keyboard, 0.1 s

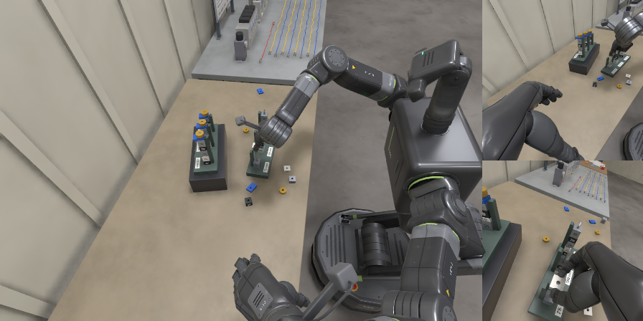R -2 725 664, -33 94 8, 24 0 97, 11, tips 16 28 124, 16 63 126, 6 44 66, -10 42 58, -21 41 53. L 24 536 151, 28 91 32, 76 0 -64, 96, tips 15 12 123, 21 -106 124, 4 -106 125, -13 -107 122, -28 -104 102. Base. Camera 871, -6 77 63, 100 8 0

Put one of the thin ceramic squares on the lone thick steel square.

R> d1 f4 x11
